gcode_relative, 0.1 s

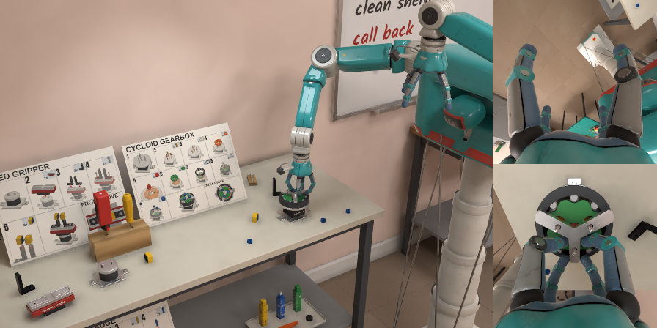R 413 -416 91, -1 0 -100, -72 -69 0, 31, tips 0 -22 122, 22 0 122, 0 22 122, -22 0 122. L 409 92 607, 0 0 -100, 0 -100 0, 126, tips 0 73 123, 73 0 123, 0 -73 123, -73 0 123. Base. Camera 1551 1070 1151, -47 -76 -45, -85 53 -1

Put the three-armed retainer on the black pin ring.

T1 G91 G1 X0.0 Y0.0 Z0.0 A0.0 B0.0 C0.0 S35.3
